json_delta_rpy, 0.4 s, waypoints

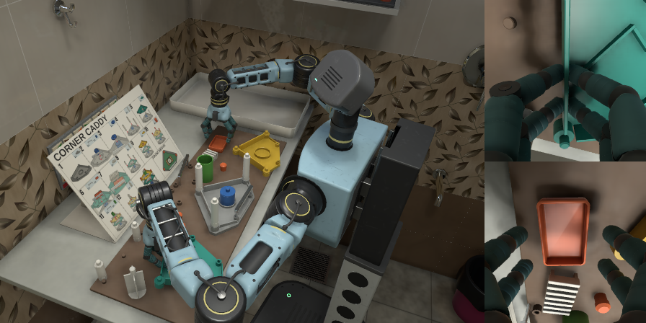R 534 -167 63, 0 0 -100, -97 -25 0, 67, tips 19 -42 131, 19 42 131, -19 42 131, -19 -42 131. L 349 373 51, 0 0 -100, -84 -54 0, 0, tips 19 7 130, 19 -7 131, -19 -7 131, -19 7 130. Base. Camera -134 835 904, 38 -68 -63, -85 -52 4

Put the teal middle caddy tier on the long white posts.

{"right": {"position": {"x": 0.3, "y": -0.1, "z": -0.2}, "grip": 0.61, "thumb": {"thumb_x": 0.0, "thumb_y": -0.4, "thumb_z": -0.2}, "index": {"index_x": 0.0, "index_y": 0.3, "index_z": 0.0}, "middle": {"middle_x": 0.0, "middle_y": 0.4, "middle_z": -0.1}, "ring": {"ring_x": 0.0, "ring_y": -0.4, "ring_z": 0.0}}, "left": {"position": {"x": 4.2, "y": -30.1, "z": 113.7}, "rotation": {"roll": 0.2, "pitch": 1.2, "yaw": -6.4}, "thumb": {"thumb_x": 0.0, "thumb_y": -23.0, "thumb_z": -13.9}, "index": {"index_x": 0.0, "index_y": 33.2, "index_z": -23.5}, "middle": {"middle_x": 0.0, "middle_y": 32.8, "middle_z": -23.4}, "ring": {"ring_x": 0.0, "ring_y": -31.2, "ring_z": -22.3}}, "base": {"forward": 0.0, "left": -0.1, "turn_left": 0.0}}
